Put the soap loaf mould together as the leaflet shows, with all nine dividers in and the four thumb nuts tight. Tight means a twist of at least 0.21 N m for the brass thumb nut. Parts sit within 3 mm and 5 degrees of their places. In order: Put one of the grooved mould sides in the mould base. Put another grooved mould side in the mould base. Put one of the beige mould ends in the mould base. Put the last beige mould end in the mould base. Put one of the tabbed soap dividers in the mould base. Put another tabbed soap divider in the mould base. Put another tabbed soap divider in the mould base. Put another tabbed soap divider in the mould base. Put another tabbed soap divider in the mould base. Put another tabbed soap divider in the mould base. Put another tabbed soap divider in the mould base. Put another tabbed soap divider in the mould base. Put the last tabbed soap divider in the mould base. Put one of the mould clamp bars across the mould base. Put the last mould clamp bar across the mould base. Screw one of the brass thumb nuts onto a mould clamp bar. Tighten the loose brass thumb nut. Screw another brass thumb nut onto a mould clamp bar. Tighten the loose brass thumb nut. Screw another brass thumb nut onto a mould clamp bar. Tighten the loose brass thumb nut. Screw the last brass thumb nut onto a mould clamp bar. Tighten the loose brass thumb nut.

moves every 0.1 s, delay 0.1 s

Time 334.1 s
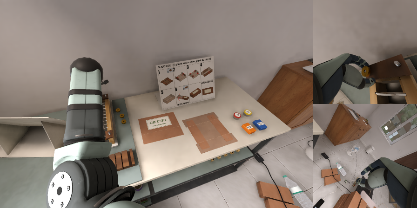C545 R684616276511599503593489536006t513526605i513552606m505537562r492534555e602544226 L403641409500600501575500434036t512484604i520438605m505433606r492467555e448555337 E542545

L483499517i501500500m501507499
L474500509i500499500m500503500
L482500496m499500500
L490499487m500499500
L491498484m500499500
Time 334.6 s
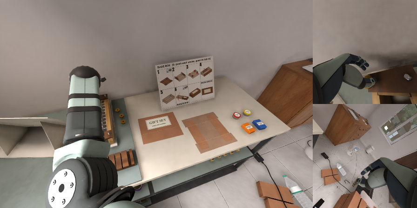C545 R684616276511599503593489536006t513526605i513552606m505537562r492534555e602544226 L395641412501600501575500434035t518486604i520438605m505437605r492467555e443560336 E542545

L488499485t494498500
L485500486t491496500
L494500481t490493500
L510500474t492490499
L520498483t499496499
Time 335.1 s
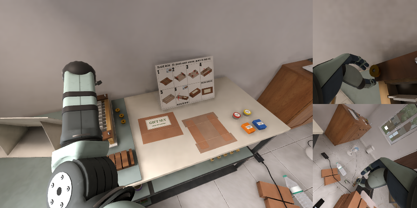C545 R684615276511599503593489536006t513526605i513552606m505537562r492534555e603544226 L395642402500600501575500434033t509483604i520438605m505437605r492467555e443553335 E542545

L517497500t503500500
L513498512
L514499516
L517499515i501506499
L519499512i500506499
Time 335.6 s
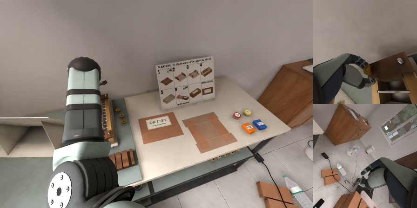C545 R685616276511599503593489536006t513526605i513552606m505537562r492534555e603544226 L401642408500600501576501434037t512484605i520437605m505432606r492467555e447554336 E542545

L505499514m501505499
L483499518i500500501m501507499
L474499509i500499501m500503500
L482499495m499500500
L491499487m500499500
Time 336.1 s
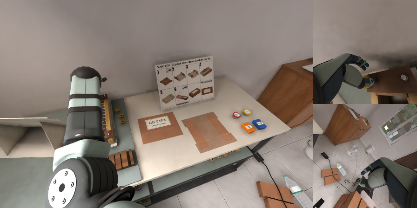C545 R684616276511599503593489536006t513526605i513552606m505537562r492534555e602544226 L395642413500600501575500434035t515485605i520437606m505438605r492467555e443561337 E542545

L491499485m500499500
L488499485t494499500
L484499486t491497499
L494499491t490493499
L512500497t492489499
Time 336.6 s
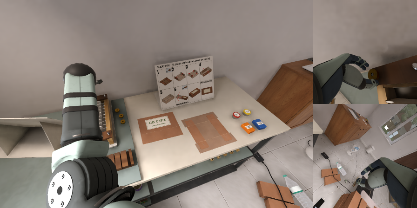C545 R684616276510599503593489536006t513526605i513552606m505537562r492534555e602544226 L391642407500600501575500434038t511488605i520437606m505437605r492467555e440558336 E542545

L520499501t497492499
hold
Lt501497500
Lt503502501
Lt504503501
